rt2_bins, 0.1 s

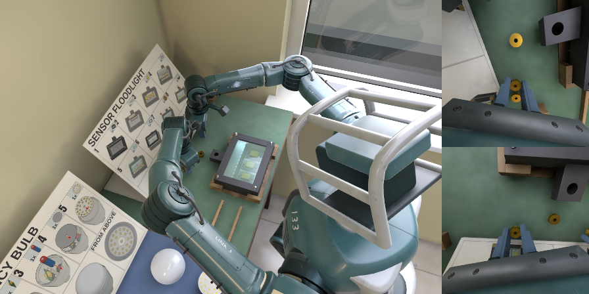R 549 -182 811, 0 0 -100, -47 88 0, 21. L 513 -34 809, 0 0 -100, -97 26 0, 21. Base. Camera 77 351 1721, 34 -46 -82, -84 -54 -5

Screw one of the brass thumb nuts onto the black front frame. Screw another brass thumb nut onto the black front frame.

0 113 125 139 128 128 135 216 116 125 141 128 129 155 218 128 128 128
